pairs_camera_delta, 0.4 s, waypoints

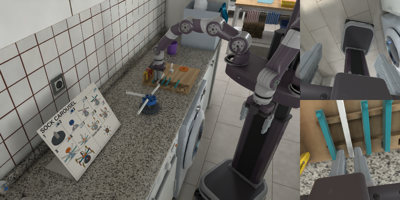R 57 -157 1738, 0 81 59, 92 23 -31, 17. L 439 99 1031, 0 80 59, -60 -48 64, 94. Base. Camera 971, 0 -80 -59

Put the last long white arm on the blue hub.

R: position x=+1 y=+19 z=+15 rotation rx=+0.2 ry=+0.3 rz=+0.3 | L: position x=+0 y=+0 z=+0 | base forward=+0 left=+0 turn_left=+0.0
